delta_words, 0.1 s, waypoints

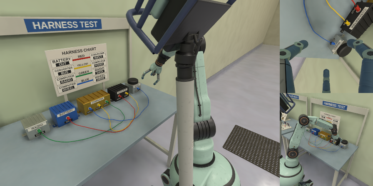R 90 437 1083, -34 88 33, -64 -47 61, 104, tips 0 -56 148, 53 31 148, -54 31 148. Base. Camera 638, 1 46 89, 100 -2 0

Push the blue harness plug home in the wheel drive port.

R right 4 up 3 near 3 tipaway 0 open 39t500477499i517510499m483510499 B500500500
